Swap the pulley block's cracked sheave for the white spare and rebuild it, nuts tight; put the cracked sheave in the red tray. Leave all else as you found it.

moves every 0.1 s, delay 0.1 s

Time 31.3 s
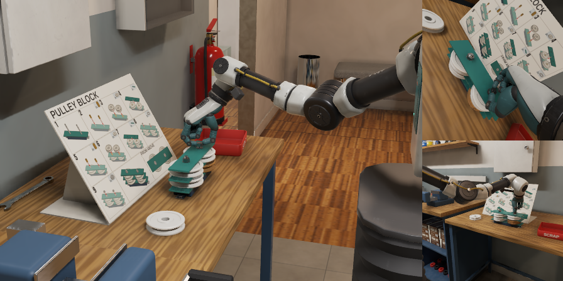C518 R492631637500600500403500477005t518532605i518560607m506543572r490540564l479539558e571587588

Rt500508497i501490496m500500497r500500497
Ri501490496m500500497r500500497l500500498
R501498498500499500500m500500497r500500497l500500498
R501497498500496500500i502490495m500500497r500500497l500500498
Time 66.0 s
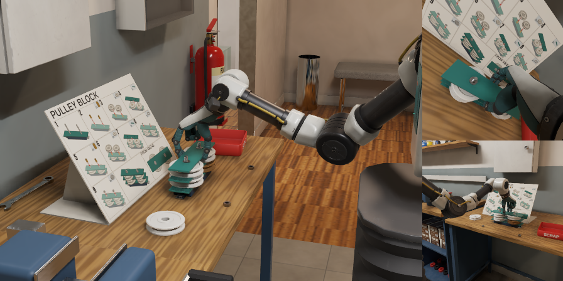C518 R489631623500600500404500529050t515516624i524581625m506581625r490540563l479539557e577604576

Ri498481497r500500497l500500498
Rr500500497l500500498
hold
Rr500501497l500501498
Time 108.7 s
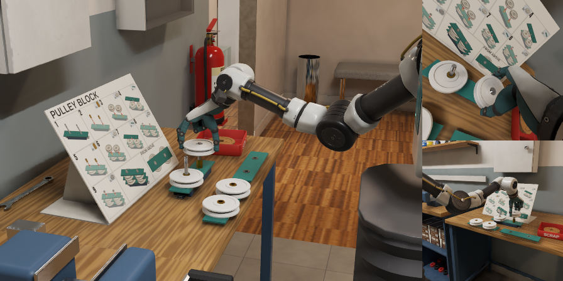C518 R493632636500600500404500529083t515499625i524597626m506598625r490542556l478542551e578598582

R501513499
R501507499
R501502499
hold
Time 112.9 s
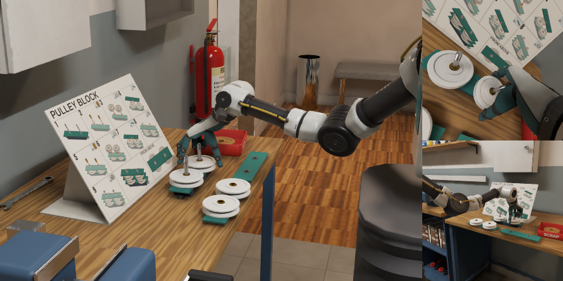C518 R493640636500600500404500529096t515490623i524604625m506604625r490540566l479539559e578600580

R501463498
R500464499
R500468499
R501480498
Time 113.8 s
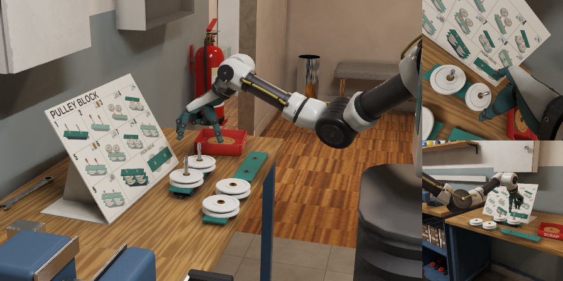C518 R493623636500600500404500529096t515490623i524604625m506604625r490540566l479539559e577596583

hold
R503489492t500511501i500492501m500492500
R506481483t500515501i500488501m500488500
R512485467i500489500m500489500
R517496453t500504500i500493499m500495500
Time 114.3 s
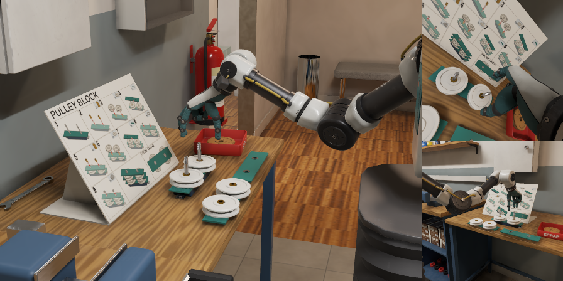C518 R495619629500600501404500529075t515503625i524592626m506593625r490540566l479539559e581599583

R520502446500501500500t500502500i500498500m500495500
R520502444t500504500i500501500m500499500
R520503444t500510500i500499500m500497500r500501498l500501499
R519505445t500503500r500500499l500501500
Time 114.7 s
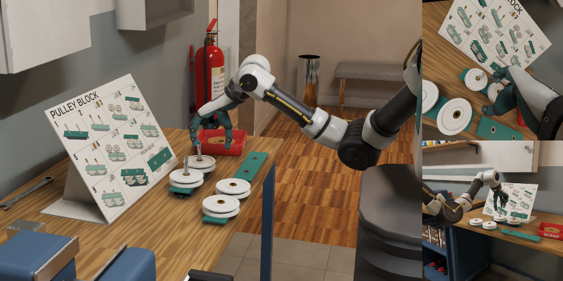C518 R503620608499600501405499530067t515508625i524590626m506590625r490540566l478539559e591611575

R518511448t500497500r500500501
R516518454r500500501
R512526467
R508530479
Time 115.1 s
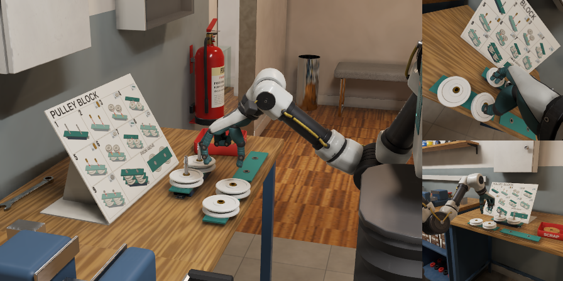C518 R509626591499600501405499530067t515506625i524589625m506588626r490540566l478539559e596618564

R504530490
R502527495
R500515498
R500505498
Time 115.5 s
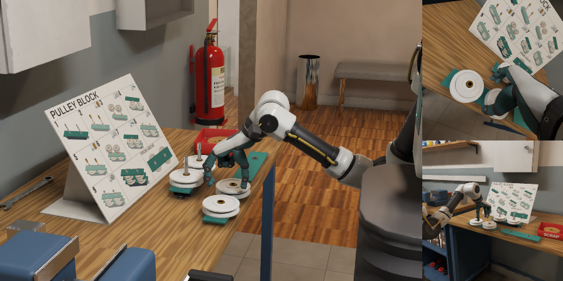C518 R511638587500600500405500530068t515506625i524589626m506588626r490540566l478540559e601623555

hold
hold
R500498499
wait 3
R501505499
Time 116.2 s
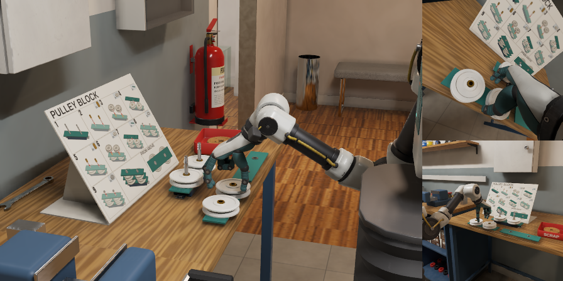C518 R511638587500600501405500530068t515506625i524589626m506588626r490540566l478540559e601623555

R501512500
R501518499
R500519499
R500517499
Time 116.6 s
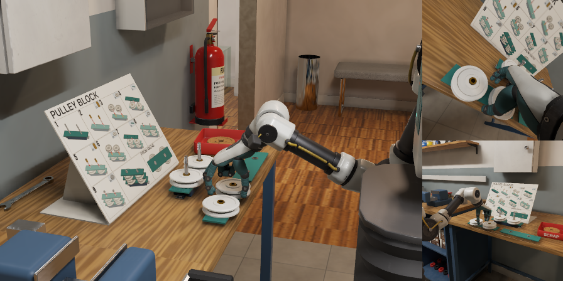C518 R511644587500600501405500530068t515506625i524589626m506588626r490540566l478540559e603624554

R500514499
R501508499
R500502499500500500500
hold
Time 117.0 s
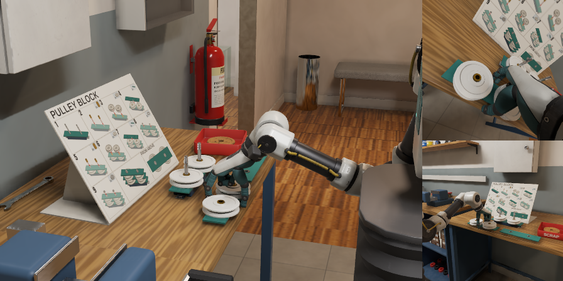C518 R511649587500600500405500530068t515506625i524589626m506588626r490540566l478540559e604625552

R500498499
hold
Rt500504500i500495500m500495500
hold
Rt500504500i500495500m500495500
Rt500504500i500495500m500495500
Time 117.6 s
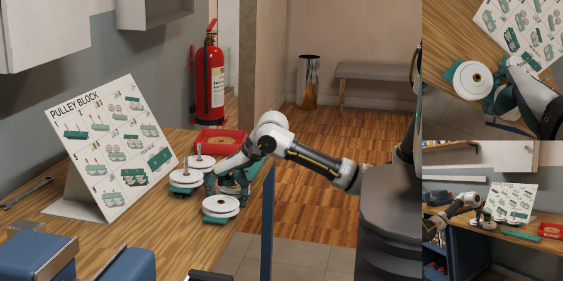C518 R511649587500600500405500530060t515509625i524584625m506584626r490540566l478540559e604625552

Rt500504500i500495500m500495500
Rt500504500i499500500m501500500
Rt500504500i500501500
Rt500505500i500496500m500496499
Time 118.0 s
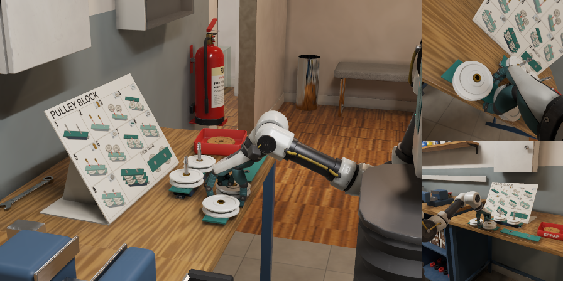C518 R511649587500600500405500530053t515514625i524581626m506581625r490540566l478540559e604625552

Rt501518497i499489499m499488497r500500497l501500498
Rt502530493i499483497m499482495
Rt503533492i499482497m500482495r500500497l501500497
Rt503534491i499481497m500480495r500500497
Rr500500497l500500498
Rm499481495r500500497l500500498
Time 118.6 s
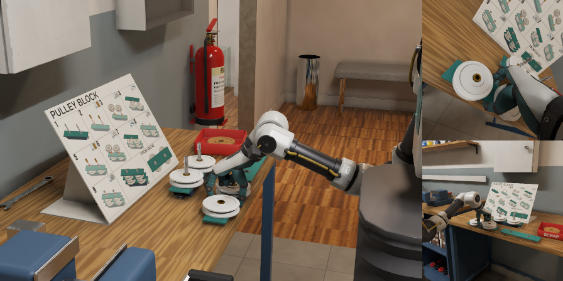C518 R511649588500600500405500530050t515515625i524580625m507580625r490540562l479540556e604625552

Rr500500497l500501498
R500496499
R500487499r500501498l500501498
R500477499
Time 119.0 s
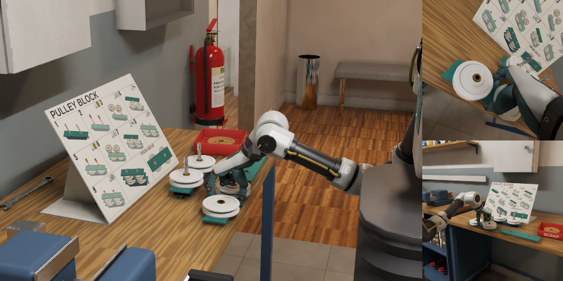C518 R511649587500600500405500530050t515515625i524580625m506580625r490540559l479541553e604625552

R498466501
R497461503r500501498l500501499
R495461507
R493464511
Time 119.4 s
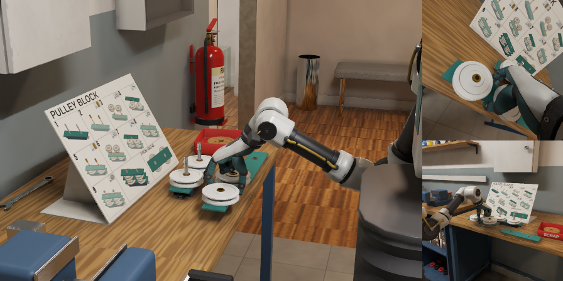C518 R510637589500600500405500530050t515514625i524579625m506579625r490541557l478542552e600622557

R489468517r499502499
R485468524
R480472532
R477477537
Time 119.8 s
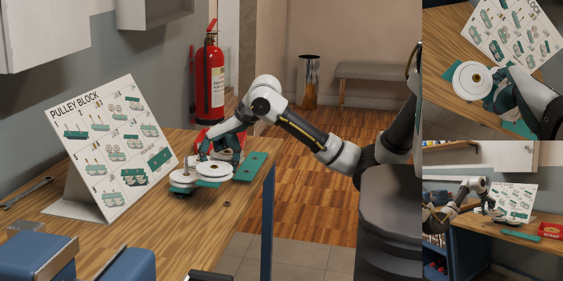C518 R506627595500600500405500530050t515514625i524579625m506579625r490543556l478542551e594618565

R476482540500500500500
R475484541
R476487540
R478490536
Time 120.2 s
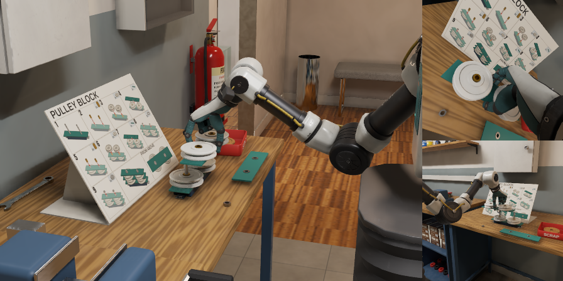C518 R494621614501600500404501530050t515514625i524579625m506579625r490543556l478542551e579605575

R485500524
R492508512
R498508503
hold
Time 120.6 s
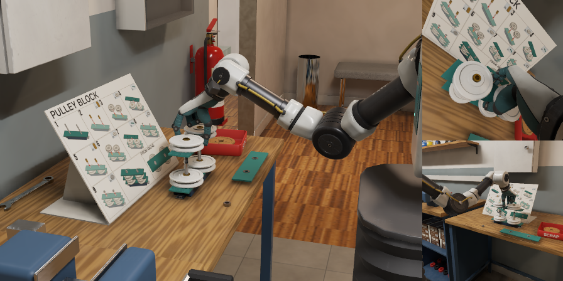C518 R489622623501600499404501530050t515514625i524579625m506579625r490543556l478542551e575601577

hold
hold
hold
hold
